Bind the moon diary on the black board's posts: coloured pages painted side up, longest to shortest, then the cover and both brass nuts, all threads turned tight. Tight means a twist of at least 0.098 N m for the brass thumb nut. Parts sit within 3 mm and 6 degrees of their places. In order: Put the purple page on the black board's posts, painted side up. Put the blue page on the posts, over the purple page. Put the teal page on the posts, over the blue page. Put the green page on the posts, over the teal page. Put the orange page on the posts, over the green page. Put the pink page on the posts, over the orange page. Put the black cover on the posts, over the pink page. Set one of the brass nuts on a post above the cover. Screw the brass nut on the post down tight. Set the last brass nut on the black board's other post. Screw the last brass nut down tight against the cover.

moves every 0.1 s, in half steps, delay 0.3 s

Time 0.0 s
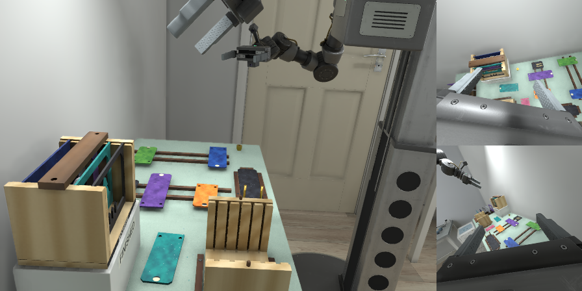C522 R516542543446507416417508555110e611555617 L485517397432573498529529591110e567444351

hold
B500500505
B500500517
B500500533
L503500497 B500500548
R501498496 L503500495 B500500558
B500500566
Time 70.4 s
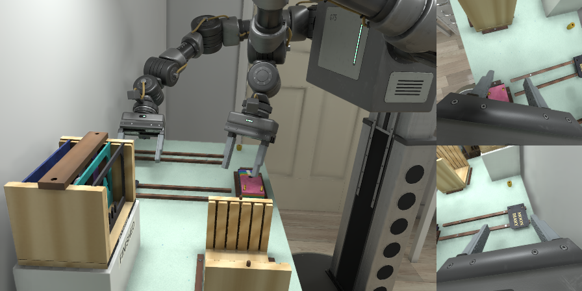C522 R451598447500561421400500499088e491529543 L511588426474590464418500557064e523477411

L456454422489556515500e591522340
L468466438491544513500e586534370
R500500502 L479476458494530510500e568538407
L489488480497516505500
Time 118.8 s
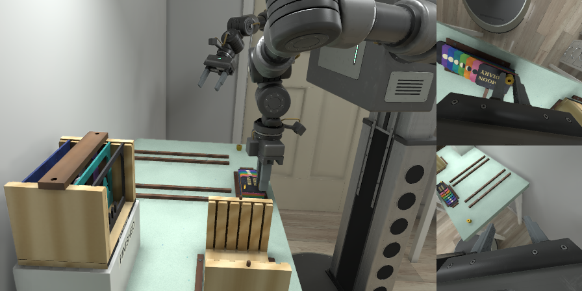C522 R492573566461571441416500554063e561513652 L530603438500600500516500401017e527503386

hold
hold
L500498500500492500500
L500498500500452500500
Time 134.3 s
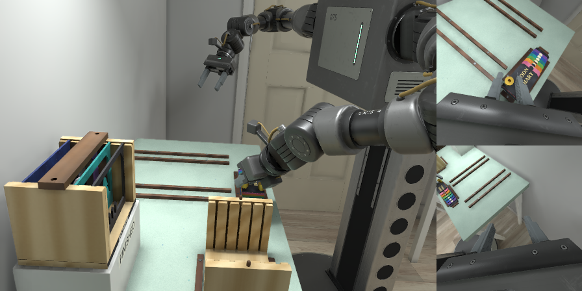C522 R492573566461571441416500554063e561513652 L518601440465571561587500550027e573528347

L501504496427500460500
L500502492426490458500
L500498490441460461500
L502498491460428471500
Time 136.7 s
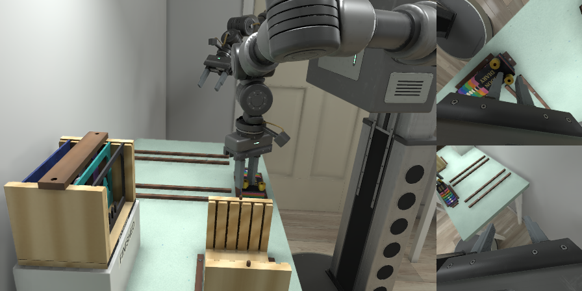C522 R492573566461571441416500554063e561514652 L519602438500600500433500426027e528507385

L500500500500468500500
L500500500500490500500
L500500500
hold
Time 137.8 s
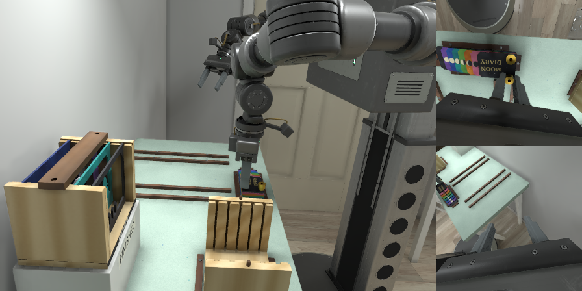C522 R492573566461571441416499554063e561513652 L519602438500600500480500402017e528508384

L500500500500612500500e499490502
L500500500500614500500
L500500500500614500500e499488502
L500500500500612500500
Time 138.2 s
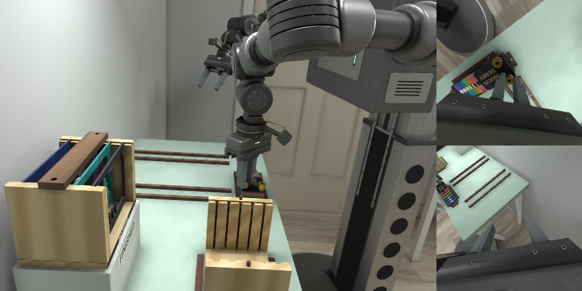C522 R492573566461571441416500554063e561514652 L519602438500600500415500447017e528506385

L500500500500614500500
L500500500500612500500e499486502
L500500500500614500500
L500500500500614500500
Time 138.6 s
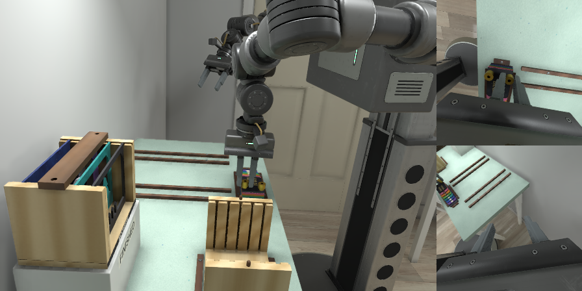C522 R492573566461571441416499554063e561513652 L519602438500600500404500527017e527504385

L500500500500614500500
L500500498500612500500e498486509
L500500500500614500500
L498500500500614500500
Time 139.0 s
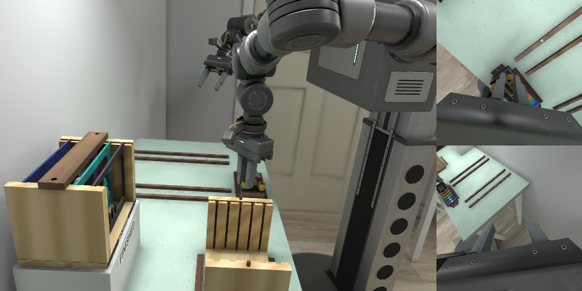C522 R492573566461571441416499554063e561513652 L519602438500600500456500590017e527502386

L498500500500614500500
L500500500500614500500
L500500500500612502500e498488509
L500500500500612502500
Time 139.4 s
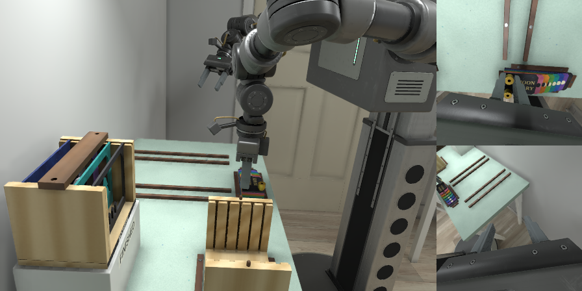C522 R492573566461571441416499554063e561513652 L519603438501600500537499593017e527500387

L498500500500614500500
L498500500500612500500
L500500500500614500500e497486511
L500500500500614502500
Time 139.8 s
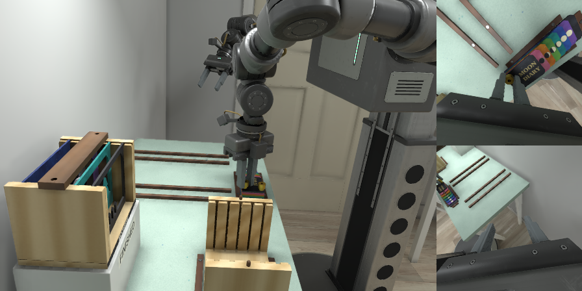C522 R492573566461571441416499554063e561513652 L519603438500600500593500537017e527498388

L500500500500614500500
L500500500500614500500
L500500500500614500500e498490509
L500500500500606500500
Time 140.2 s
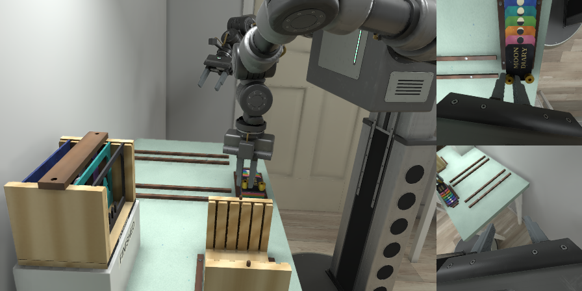C522 R492573566461571441416499554063e561513652 L519603438500600500590500456017e526496390

L500500500500566500500
hold
L500500500500504500500
hold
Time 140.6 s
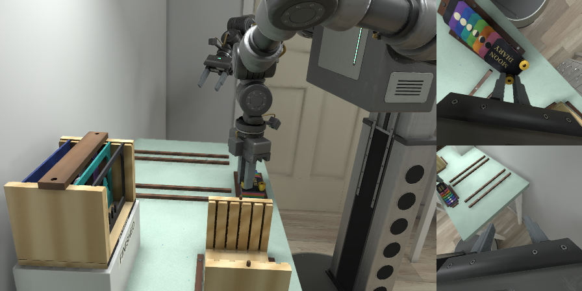C522 R492573566461571441416500554063e561513652 L519603438500600500533500406017e526494391

L500500500500500500510
L500500500500500500507
hold
hold
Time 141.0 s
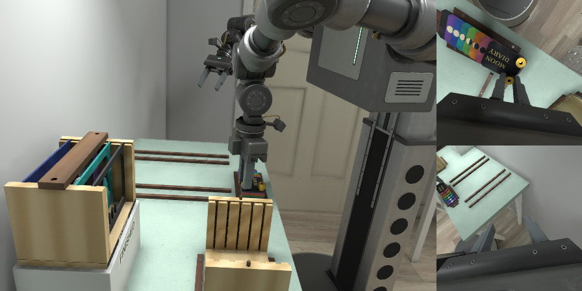C522 R492573566461571441416499554063e561513652 L519603438501600500528500404017e526494391

L500500500500492500500
L500500500500454500500e500500500
L500500500500412500500
L500500500500390500500
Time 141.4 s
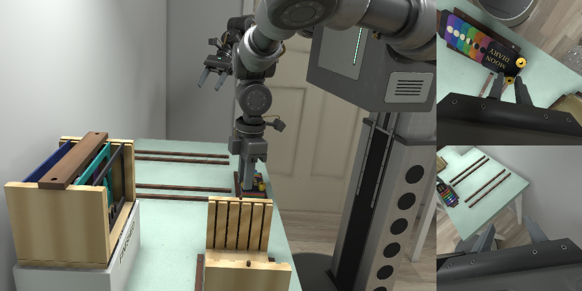C522 R492573566461571441416500554063e561513652 L519603438501600500530500405024e526494391

L502500500500386500500
L500500500500384502500e501506498
L500500498500384500500
L500498500500384500500
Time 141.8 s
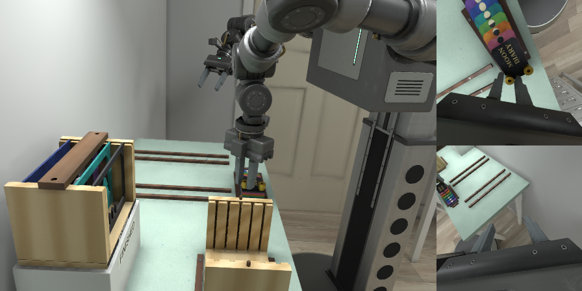C522 R492573566461571441416500554063e561513652 L519603438501600500586500449024e526496390

L500498500500386500500
L502500500500386500500
L500500500500386500500e501508496
L500500500500386500500
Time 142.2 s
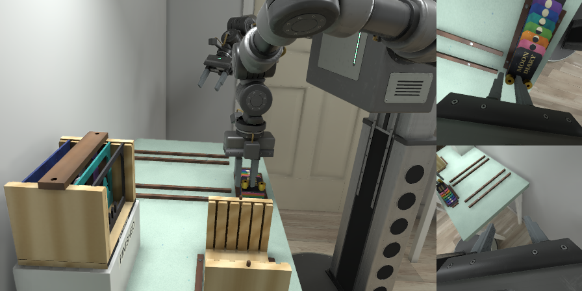C522 R492573566461571441416500554063e561514652 L519602438500600500595500530024e527498388

L500500500500386500500
L500500500500386500500e500506500
L500500498498384500500
L500500500498386500500
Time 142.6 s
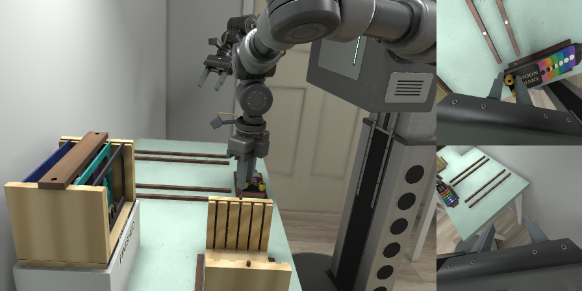C522 R492573566461571441416500554063e561513652 L519602438500600501541499591024e527500387

L502500500500386500500
L500500500500386500500e501506496
L500500500500386500500
L500500500500386500500
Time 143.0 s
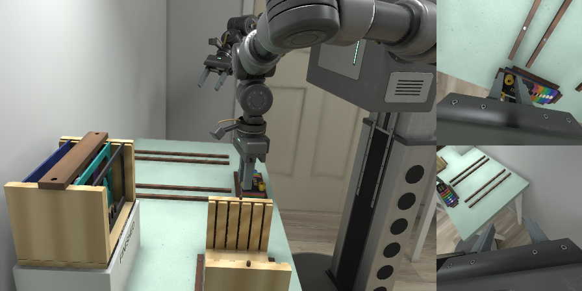C522 R492573566461571441416500554063e561513652 L519602438500600500459500591024e527502386

L500500500500384500500
L500500500500384500500e501504496
L500500500500384500500
L502500500500386500500
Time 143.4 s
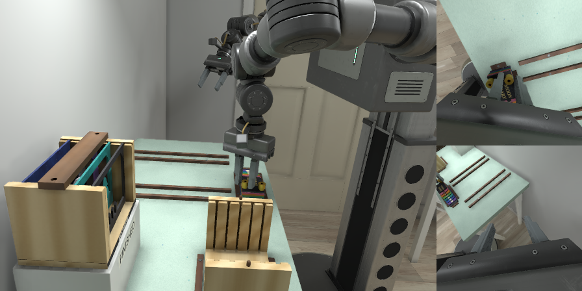C522 R492573566461571441416500554063e561513652 L519603438500600500405500531024e527504385

L502500500500386500500
L500500500500386500500e501508498
L500500500500384500500
L500500500500384500500
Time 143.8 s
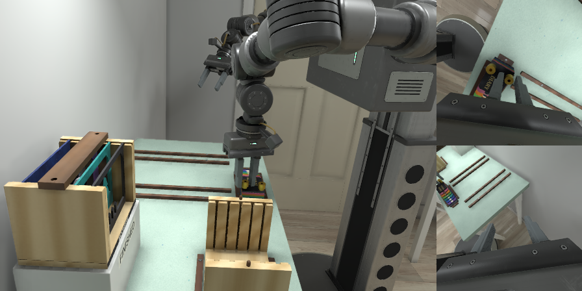C522 R492573566461571441416500554063e561513652 L519603438500600500413500450024e528506384

L500498500500394500487e501506498
L500500500500432500500
L500500500500474500500
hold
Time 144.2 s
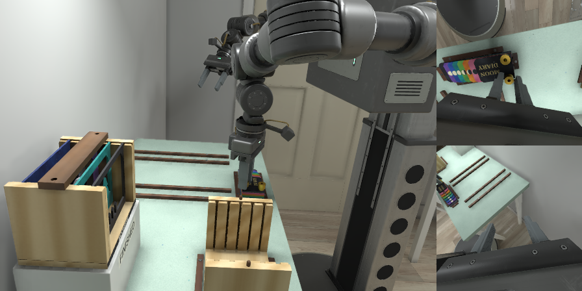C522 R492573566461571441416500554063e561514652 L519602438500600500478500402024e528508384

L500500500500508500500
L500502500500548500494
L500502500500590500500e498492507
L502502500500612500500
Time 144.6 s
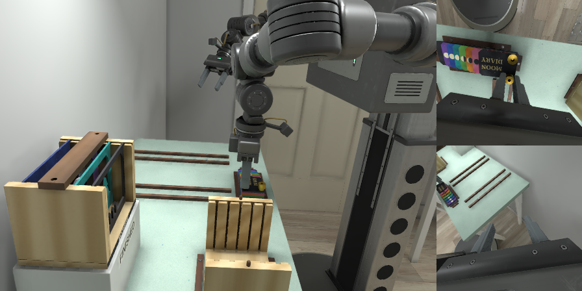C522 R492573566461571441416500554063e561514652 L519602438500600500488500401016e528508384

L502502500500616500500
L500502498500616500500e499492504
L500502498500614500500
L500502498500616500500
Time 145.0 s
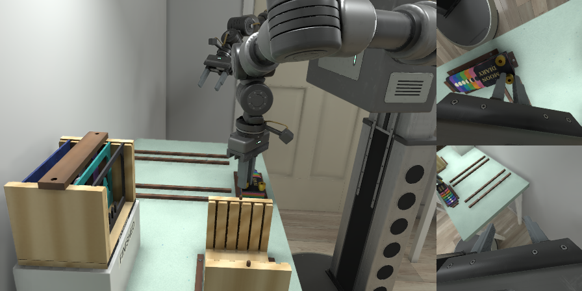C522 R492573566461570441416500554063e561514652 L519602438500600500424500435016e528507384

L500502498500614500500e498490507
L500502498500616500500
L500502498500614500500
L500502500500616502500e498488507
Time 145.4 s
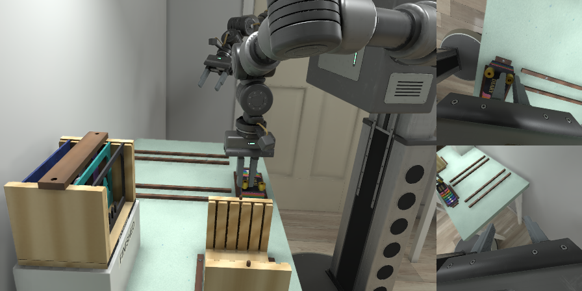C522 R492573566461570441416499554063e561514652 L519603438500600500401500513016e528504385

L500502500500616502500
L498502500500616500500
L498502500500616500500
L498502500500616502500
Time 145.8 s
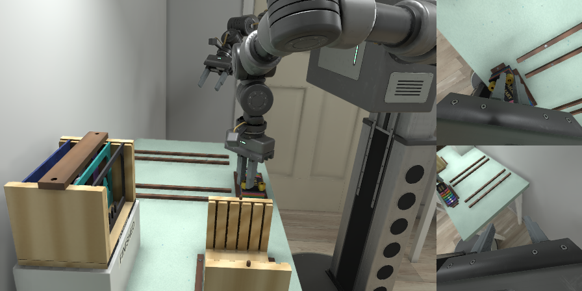C522 R492573566461570441416499554063e561513652 L520603438500600500444500583016e527502386

L498502500500616502500e498488507
L498502500500614500500
L498502500500614500500
L498502500500616500500
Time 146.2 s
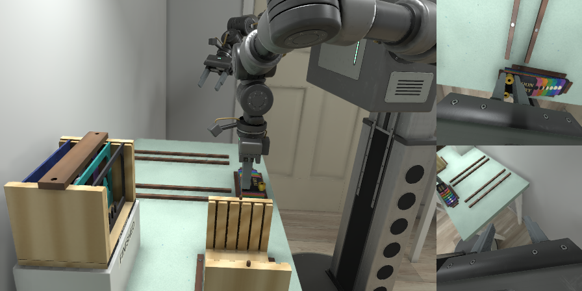C522 R492573566461571441416499554063e561513652 L520603438500600500525500597016e527500387

L498502500500614500500e498488507
L499502502500616500500
L499502502500616502500
L499502502500616500500e498490507
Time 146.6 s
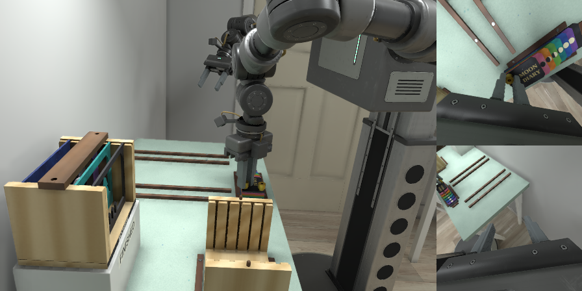C522 R492573566461571441416499554063e561513652 L519603438501600500589499546016e527498388

L500502500500616500500
L500502500500616500500e498490509
L500502502500614500500
L500502500500614500500
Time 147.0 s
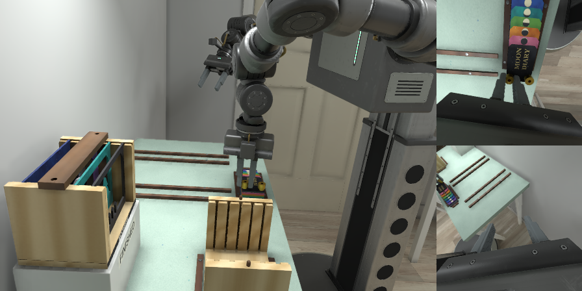C522 R492573566461571441416499554063e561514652 L519603438500600500593500463016e526496390

L500502500500608500500e497486511
L500502500500568500500
L500502500500526500500
hold
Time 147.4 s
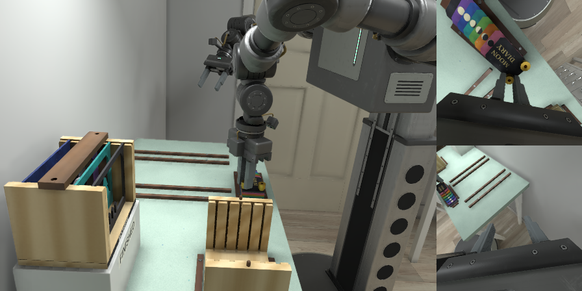C522 R492573566461571441416499554063e561513652 L519603438500600500537500407016e526494391

hold
L500500500500500500500
hold
hold
hold
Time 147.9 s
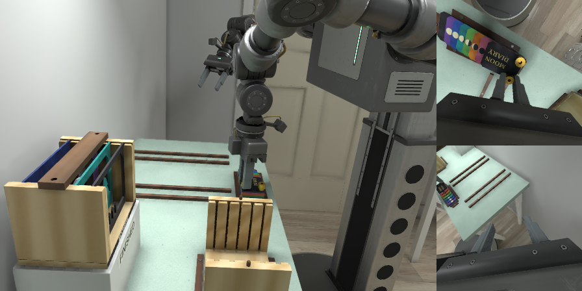C522 R492573566461571441416500554063e561513652 L519603438500600500525500403016e526493392

L500500500500500500510
L500500500500500500508
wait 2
L500500500500496500500
L500500500500460500500
L502500500500416500500
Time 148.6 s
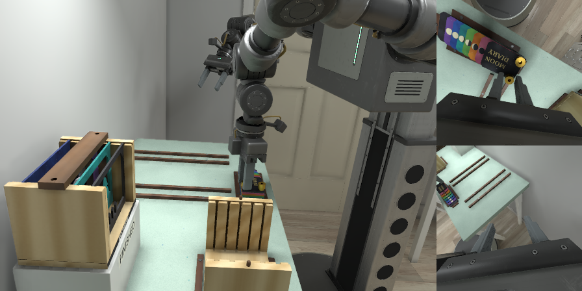C522 R492573566461571441416500554063e561513652 L519603438500600500525500403024e526493392

L502502500500390500500
L502502500500386500500e501508494
L500500500500386500500
L500498500500384500500
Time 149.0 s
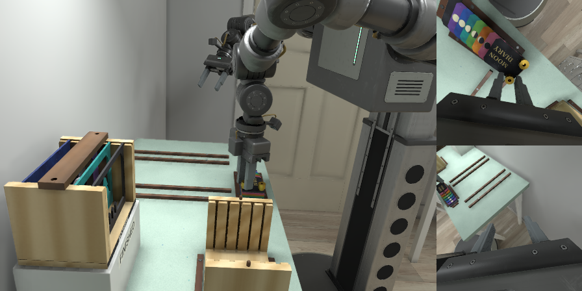C522 R492573566461571441416500554063e561513652 L519603438500600500561500421024e526495391

L500500500500384500500
L500500500500384500500e501508496
L500500498500386500500
L500500500500384502500
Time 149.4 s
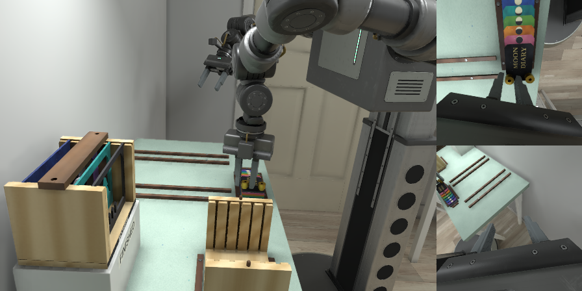C522 R492573566461571441416500554063e561513652 L519603438500600500600500493024e526497389

L500500500500384502500e501508498
L500500500500384500500
L500500500500386500500
L500500500500386500500
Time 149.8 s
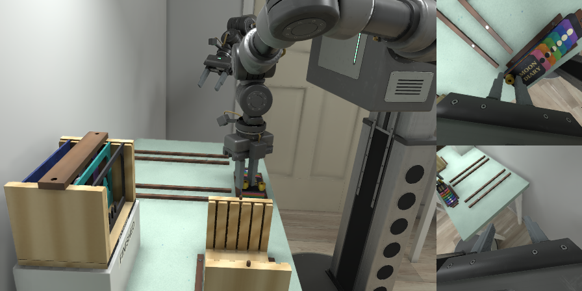C522 R492573566461571441416500554063e561513652 L519603438500600500571500570024e527499388

L500500500500384500500e501508496
L500500500500384500500
L500500500500386500500
L502500500500384500500e501506496
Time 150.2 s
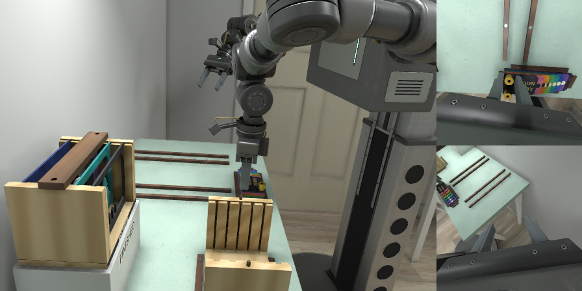C522 R492573566461571441416500554063e561513652 L519603438500600500495500600024e527501387

L502500500500386500500
L500500500500384500500
L500500500500384500500
L500500500500384500500e500504500
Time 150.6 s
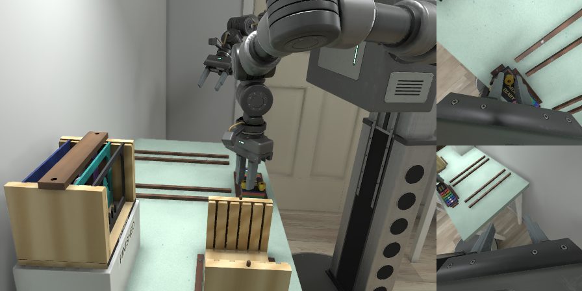C522 R492573566461571441416500554063e561513652 L519603438500600500422500563024e527503386

L500500500500386500500
L500500500500386500500
L500500500500386500500
L500500500500384500500e501506496
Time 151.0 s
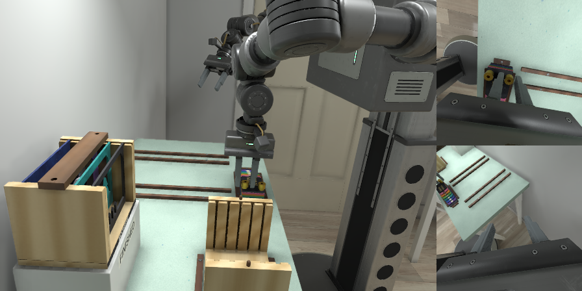C522 R492573566461571441416500554063e561513652 L519603438500600500402500482024e527505385

L500498500500384500500
L502500500500388500487
L502500500500424500500
L500500500500466500500
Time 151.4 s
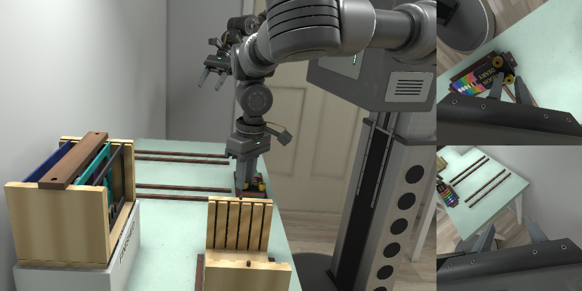C522 R492573566461571441416500554063e561513652 L519603438500600500448500415024e528507385

hold
L500500500500504500500
L500500500500538500493
L500500500500582500500e498486500
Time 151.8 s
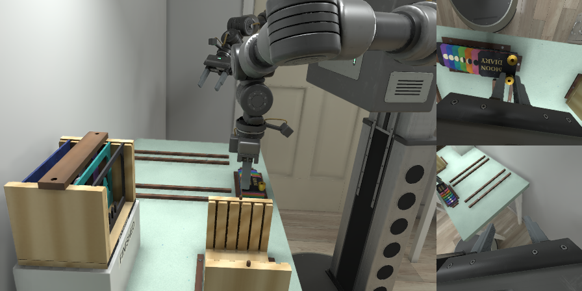C522 R492573566461571441416499554063e561513652 L519603438500600500490500400017e528508384

L500500500500608500500
L500500500500616500500
L500500500500616500500
L500500500500616500500e499486502
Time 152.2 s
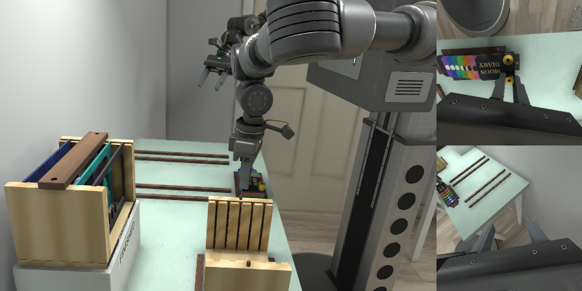C522 R492573566461571441416499554063e561513652 L519603438500600500453500412017e528507385

L500500500500614500500
L500500500500614500500
L500500500500616500500
L500500500500616500500e498486507
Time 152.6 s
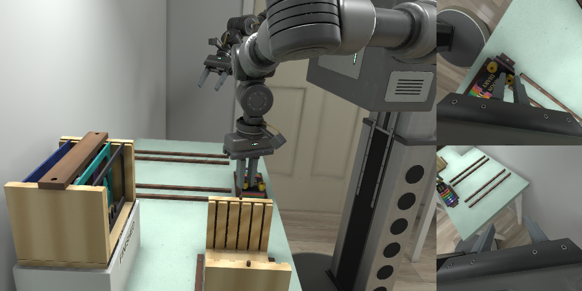C522 R492573566461571441416499554063e561513652 L519603438500600500403500477017e527505385

L500500500500614500500
L500500500500616500500
L500500500500616500500
L500500500500616500500e498488507
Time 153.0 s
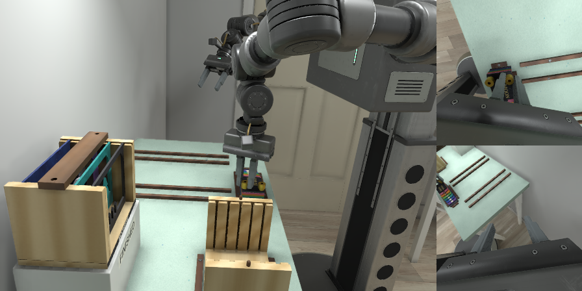C522 R492573566461571441416499554063e561513652 L519603438500600500418500557017e527503386

L500500500500614500500
L500500500500616500500
L500500500500616500500e498488507
L500500500500616500500
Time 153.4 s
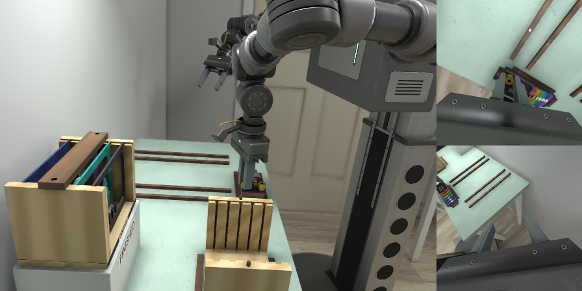C522 R492573566461571441416499554063e561513652 L519603438500600500488500599017e527501387

L500500500500616500500
L500500500500616500500
L500500500500614500500e498490509
L500500500500616500500
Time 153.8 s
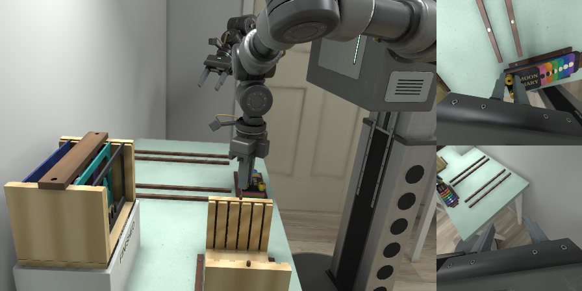C522 R492573566461571441416499554063e561513652 L519603438500600500567499574017e527499388

L500500500500616500500e498486507
L500500500500616500500
L500500500500616500500
L500500500500616500500e498488509
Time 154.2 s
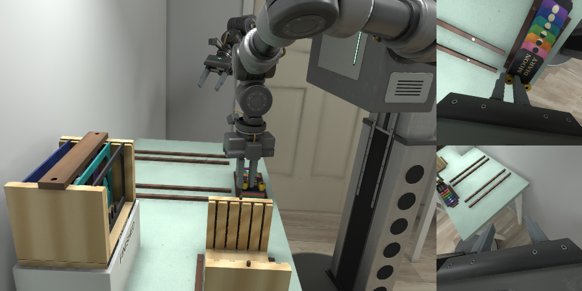C522 R492573566461571441416500554063e561513652 L519603438501600500600499500017e526497389

L500500500500616500500
L500500500500614500500
L500500500500576500500
L500500500500532500500
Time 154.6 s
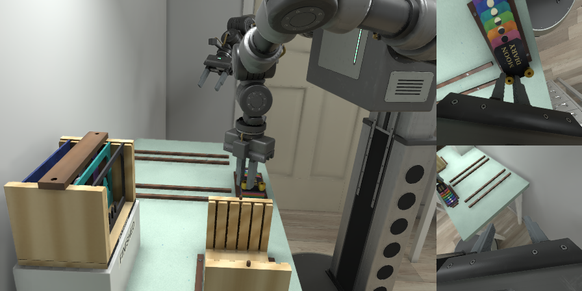C522 R492573566461571441416499554063e561513652 L519603438500600500566500425017e526494391

hold
hold
L500500500500500500510
L500500500500500500507
